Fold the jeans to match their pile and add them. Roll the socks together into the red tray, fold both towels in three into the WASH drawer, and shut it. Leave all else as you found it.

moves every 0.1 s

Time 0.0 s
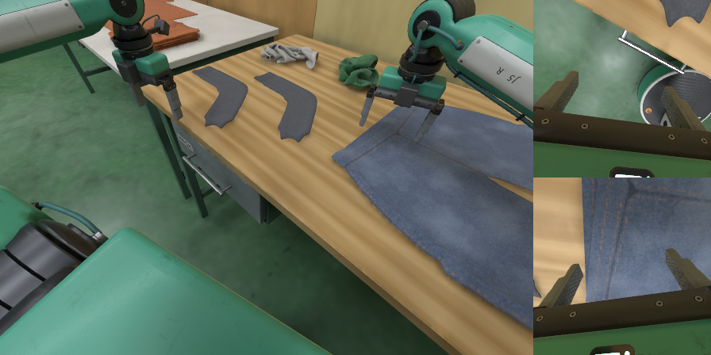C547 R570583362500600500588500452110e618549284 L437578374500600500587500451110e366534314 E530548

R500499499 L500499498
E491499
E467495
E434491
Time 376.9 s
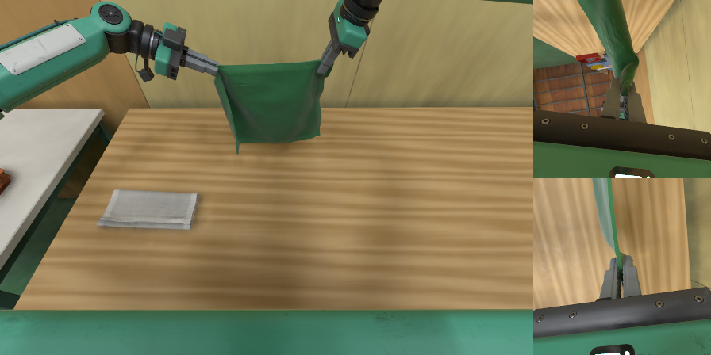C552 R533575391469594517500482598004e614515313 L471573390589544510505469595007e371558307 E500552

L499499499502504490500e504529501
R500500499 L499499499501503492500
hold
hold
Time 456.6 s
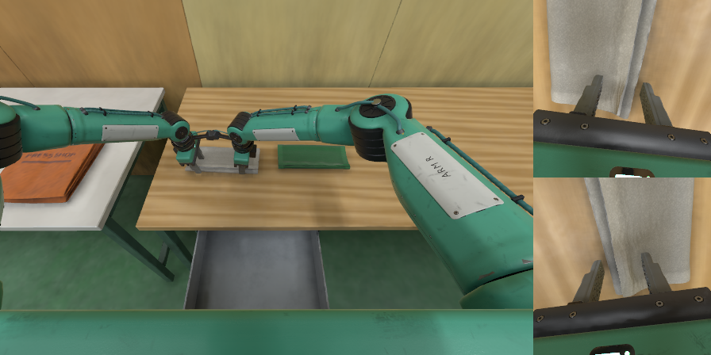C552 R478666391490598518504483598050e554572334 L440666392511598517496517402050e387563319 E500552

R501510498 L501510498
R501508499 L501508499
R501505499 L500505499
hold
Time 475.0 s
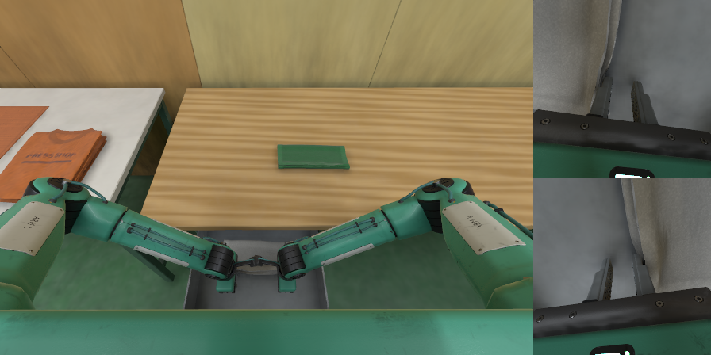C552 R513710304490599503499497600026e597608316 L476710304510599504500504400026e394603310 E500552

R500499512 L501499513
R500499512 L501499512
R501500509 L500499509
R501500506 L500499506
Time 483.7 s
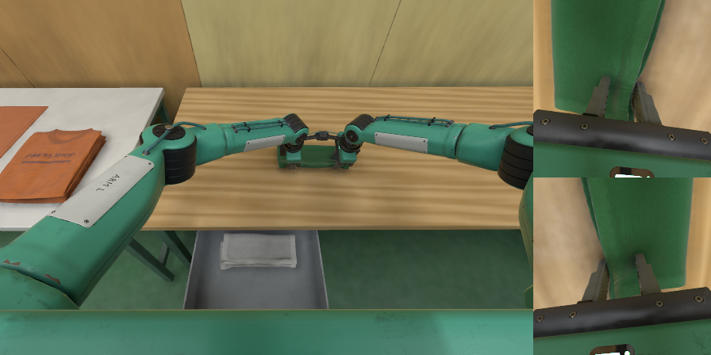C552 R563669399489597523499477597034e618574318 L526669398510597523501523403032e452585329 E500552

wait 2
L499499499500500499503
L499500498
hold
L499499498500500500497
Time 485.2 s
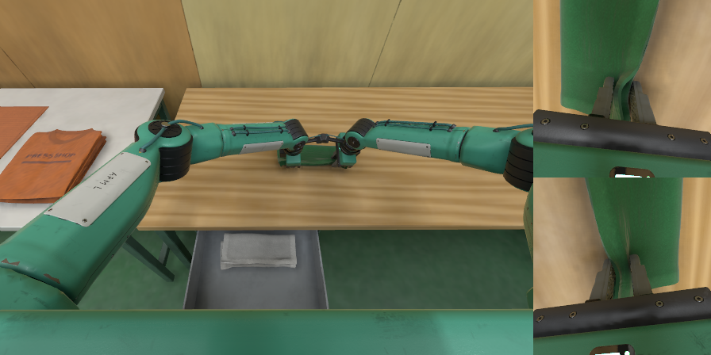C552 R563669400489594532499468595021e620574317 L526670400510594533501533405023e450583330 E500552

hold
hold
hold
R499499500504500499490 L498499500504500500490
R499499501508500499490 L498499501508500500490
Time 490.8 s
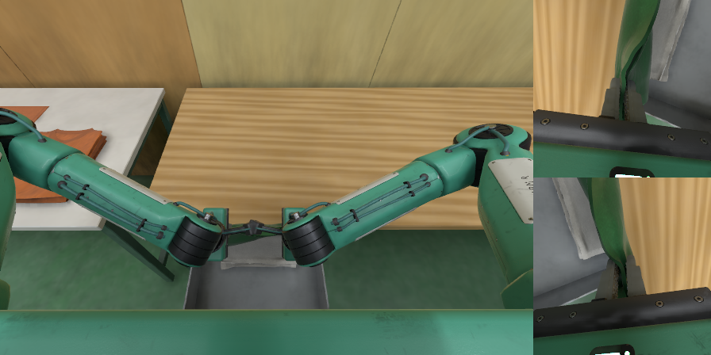C552 R513646317489586549500450587011e604580326 L476646317510586550501550413008e388568320 E500552

R497524470 L497524471e507525500
R499530476 L499530476e508528499
R500534481 L500535481e507531497
R501537486 L500537486e503534492
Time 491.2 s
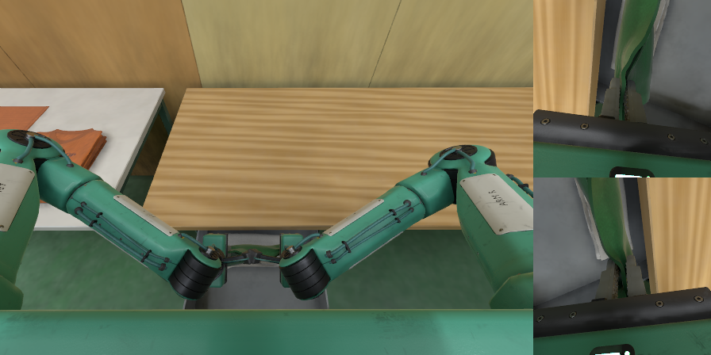C552 R512657309489586549500450587011e599591324 L475658309510586550501550413008e391580319 E500552

R501538490 L500538489e497539485
R500539494 L499539493e496534484
R500539496 L499539496e495532482
R501536498 L500536499e494529481
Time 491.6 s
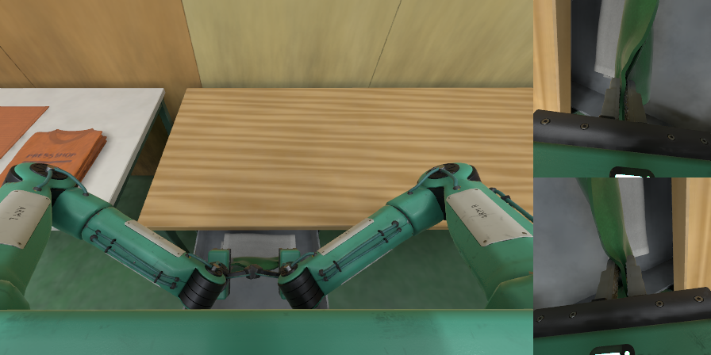C552 R512674306489586549500450587011e597601320 L475675306510586550501550413008e390595313 E500552

R501532499500499500500 L500532499
R501525499 L500525499
R501518499 L500518499
R500510499 L500510499
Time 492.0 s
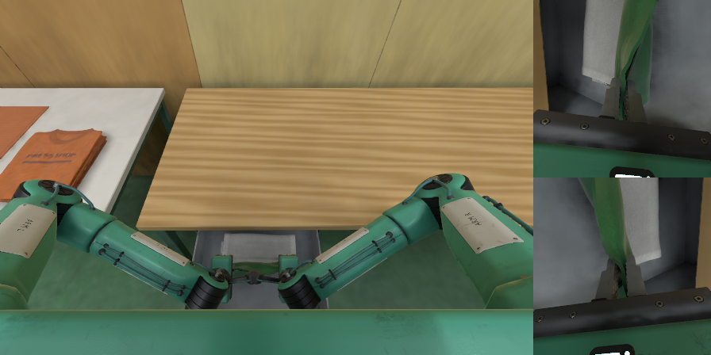C552 R513686306489586549499450587012e597606317 L475687306510586550501550413008e390603308 E500552

hold
hold
hold
hold
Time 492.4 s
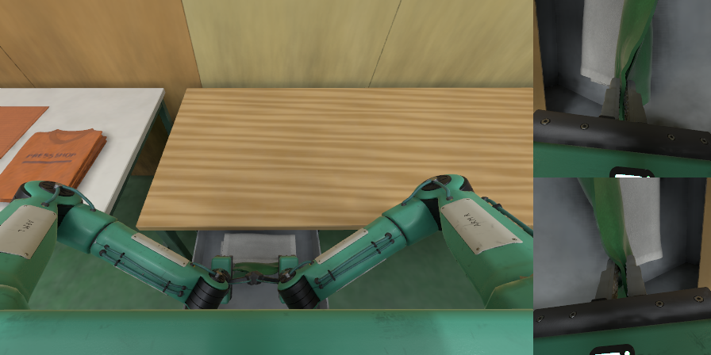C552 R512687306489586549499450587012e597607317 L475687306510586549501550413008e390603308 E500552

hold
R501499500 L501499500
L502499500
R501499499
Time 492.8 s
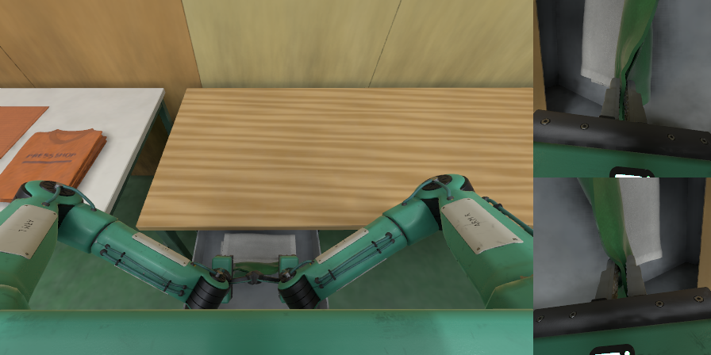C552 R513687307489586549499450587012e597606317 L476687306510586549501550413008e390603308 E500552

hold
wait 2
R500503497e497501501 L500503497
R500508494e496503500 L500507494
R500511491499500500500 L500511490499500500500
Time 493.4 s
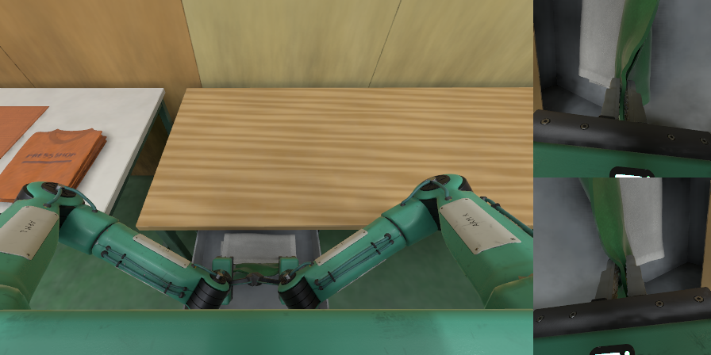C552 R513688305489586549499450587012e596607317 L476688305510586549501550413008e391604308 E500552

R501512487497500500500 L500512488497500500500e498511491
R501512484496500500500 L500512484496501500500e494515485
R500511483496500500500 L500510483496501500500e494513487
R500509482495500500500 L499510482495500500500e498508492
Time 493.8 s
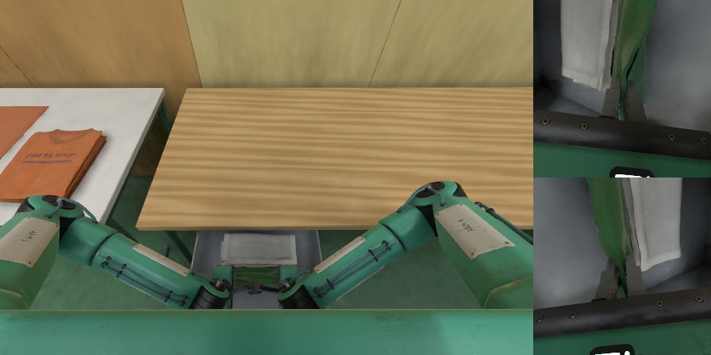C552 R513693300489588545500454589012e595611315 L476693300510589545500546411008e389610303 E500552

R500509482493500500500 L500510482494500500500
R500509484493500500500 L500509484493500500500
R500509485493500500500 L500508485493500500500
R500507488494500500500 L500506488494500500500
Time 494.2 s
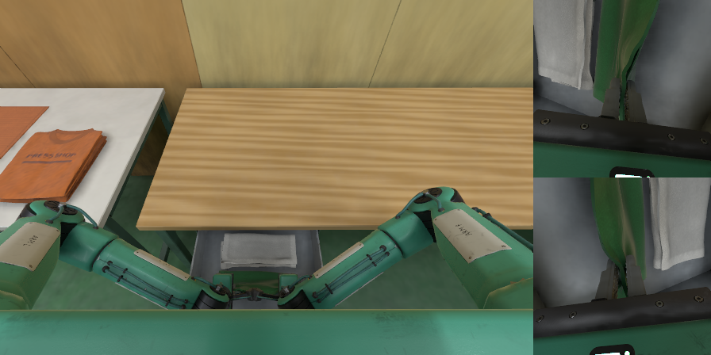C552 R513697294489592538499462593011e595613313 L476697294510592537501538407008e389612301 E500552

R500505491495500500500 L500505490496500500500
R501502494 L500503494497500500500
hold
hold
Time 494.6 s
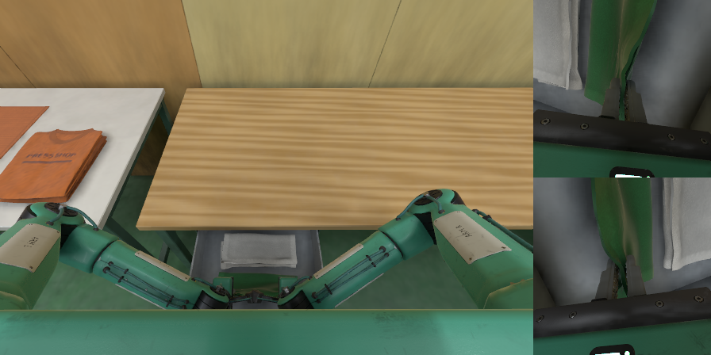C552 R513699291489594532499467595011e596614312 L476699290511594532501532405008e389612301 E500552

hold
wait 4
R500502497498500500500 L500501497499500500500
R500505494496500500500 L500504494497500500500
R500508492494500500500 L500508492495500500500
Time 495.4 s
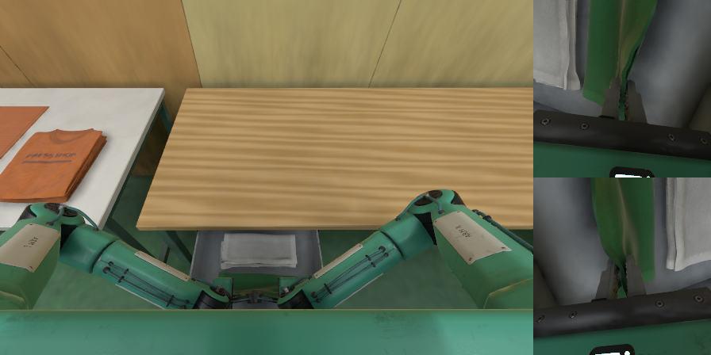C552 R513700290489595530499470595011e596614312 L476700289511595530501530405008e389612301 E500552

R500509491493500500500 L500510491493500500500
R500511492493500500500 L500511492493500500500
R501512494494500500500e498500501 L500511494494500500500
R501509496496500500500 L500509496496500501500
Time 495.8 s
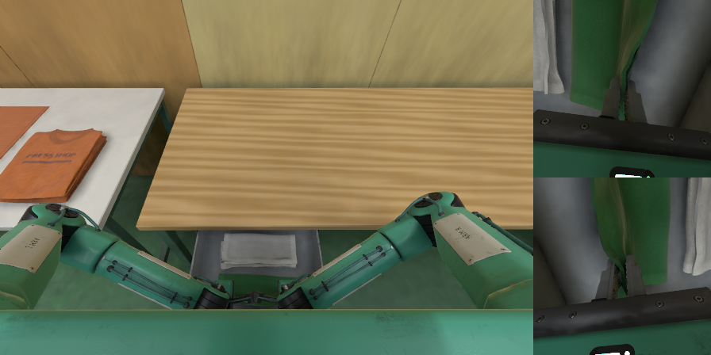C552 R513705287489597521499479598011e596615312 L476705287511597522500522402008e389613301 E500552

R500506498497500500500 L500507498497500501500e504499504
Le503498503
R500501499
hold
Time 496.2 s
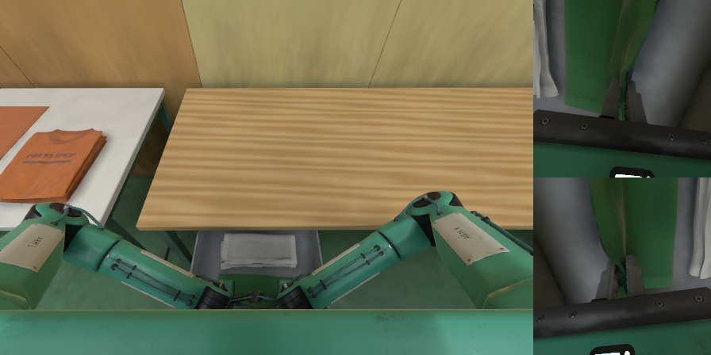C552 R513707286489598519499481598011e595615312 L476707286510598519500519402008e391613301 E500552

L500500499
hold
hold
L500500499
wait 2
R500499498498500500514 L500500498498500500518
R500499496496500500500 L500500496495499500500
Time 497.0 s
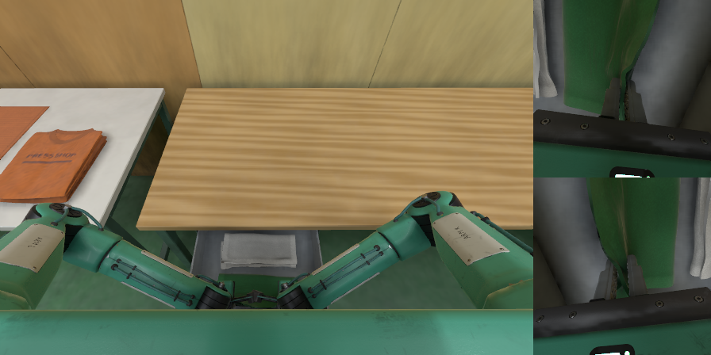C552 R513707286489598518499482598024e595615312 L476707286510598518500518402015e391613301 E500552

R500499496494500500500 L500500496494499500500
R501500496494500500500 L500499497494500500500
R500500496494500500500 L500499496494500500500
R500499496495500500500 L500500496495500500500
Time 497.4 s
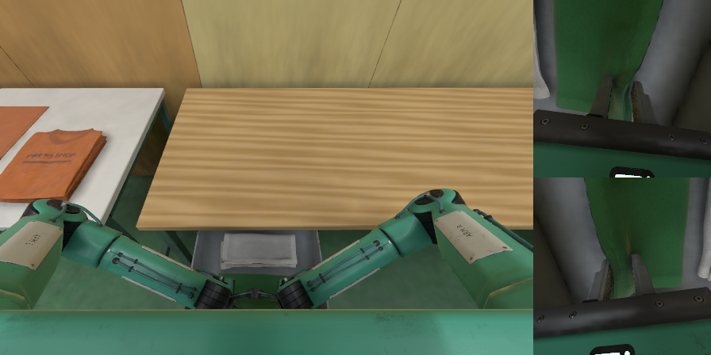C552 R513707285490599510499490600025e596613313 L476707284510599510501510400026e390611302 E500552

hold
R500499499499500500500
hold
L500499499
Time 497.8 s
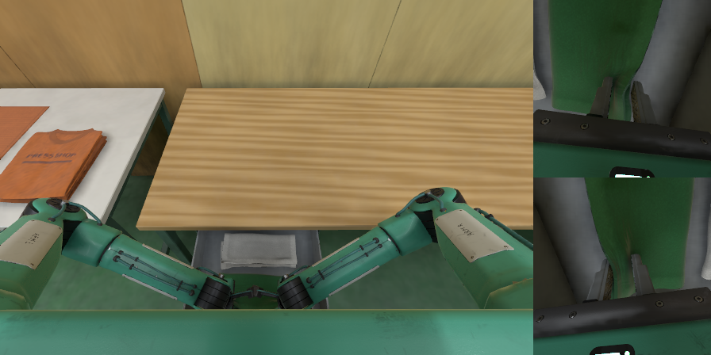C552 R513707284490599507499493600025e596613313 L476707284510599507501507400026e390611303 E500552

R501500499499500500500 L500499499499500500500
R501499497496500500500 L500498496495500500500
R500498494492500500500 L500498494491500500500
R500497490487500500500 L500497490487500500500e503489511
